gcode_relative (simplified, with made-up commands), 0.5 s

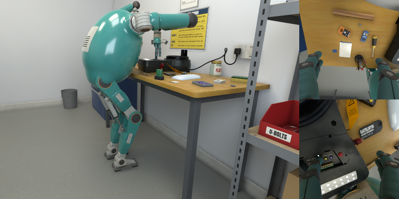R 286 -84 867, -12 -26 -96, -41 -86 29, 126, tips 0 -75 146, 12 74 146, -12 74 147. L 339 406 1082, 0 1 -100, 0 -100 -1, 126, tips 0 75 145, 12 -74 147, -12 -74 147. Base. Camera -532 -1382 936, 49 83 -26, 87 -50 3

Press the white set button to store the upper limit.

T1 G91 G1 X-0.1 Y0.1 Z15.9
T1 M100 (thumb) 0.0 1.2 0.4
